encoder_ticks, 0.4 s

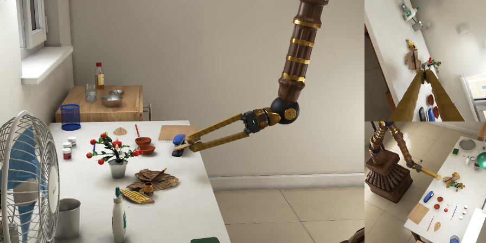R joints 4 35 135 -10 -62 106, 904 -14 106, 95 9 -30, 32 -21 93, 2. Camera 1063 1438 598, -8 -96 -28, -100 8 0
2096,2441,3584,1929,1342,3250,2

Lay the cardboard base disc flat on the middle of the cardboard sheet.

2207,2419,3554,1791,1432,3310,0
